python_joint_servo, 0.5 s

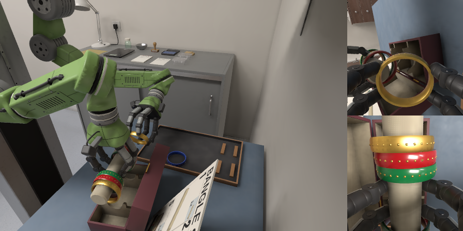R joints -11 -17 84 46 120 148 -59, 490 -120 140, 0 0 -100, -98 -17 0, 32, tips 18 -24 146, 18 24 145, -18 24 145, -18 -24 146. L joints 10 -23 69 46 106 -122 -58, 469 41 118, 2 -90 -44, 14 44 -88, 56, tips 19 36 146, 18 -37 146, -18 -36 146, -18 35 146. Torso joints 734. Base. Camera 770 -428 536, -30 79 -53, 94 35 -1
right.servo_j([-0.190, -0.302, 1.470, 0.803, 2.087, 2.582, -1.036])
right.gripper.move(0.032)
right.move_thumb(0.018, -0.024, 0.146)
right.move_index(0.018, 0.024, 0.145)
right.move_middle(-0.018, 0.024, 0.145)
right.move_ring(-0.018, -0.024, 0.146)
left.servo_j([0.177, -0.404, 1.206, 0.810, 1.848, -2.136, -1.018])
left.gripper.move(0.056)
left.move_thumb(0.019, 0.036, 0.146)
left.move_index(0.018, -0.037, 0.146)
left.move_middle(-0.018, -0.036, 0.146)
left.move_ring(-0.018, 0.035, 0.146)
torso.move(0.734)
base.move(0.000, 0.000, 0.000)

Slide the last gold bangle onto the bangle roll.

right.servo_j([-0.190, -0.302, 1.472, 0.801, 2.085, 2.583, -1.037])
right.gripper.move(0.017)
right.move_thumb(0.018, 0.005, 0.133)
right.move_index(0.018, -0.018, 0.122)
right.move_middle(-0.018, -0.018, 0.123)
right.move_ring(-0.018, 0.018, 0.124)
left.servo_j([0.189, -0.443, 1.107, 0.776, 2.085, -1.974, -1.112])
left.gripper.move(0.042)
left.move_thumb(0.019, 0.026, 0.144)
left.move_index(0.018, -0.023, 0.144)
left.move_middle(-0.018, -0.024, 0.144)
left.move_ring(-0.018, 0.023, 0.144)
